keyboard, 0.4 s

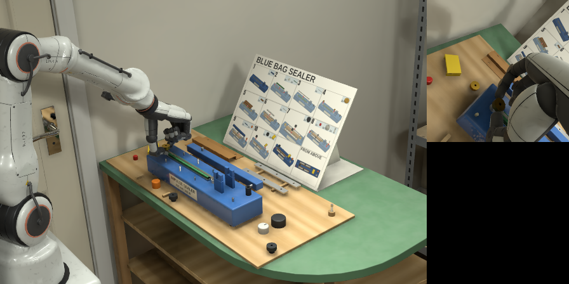R -182 883 1747, 1 100 1, 61 -2 79, 13, tips 21 42 154, 29 90 157, 9 63 99, -14 58 89, -31 58 79. Base. Camera 960, -2 44 90, 100 5 0

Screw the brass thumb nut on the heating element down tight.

> x13 thumb -4 11 0 index 5 -10 -1
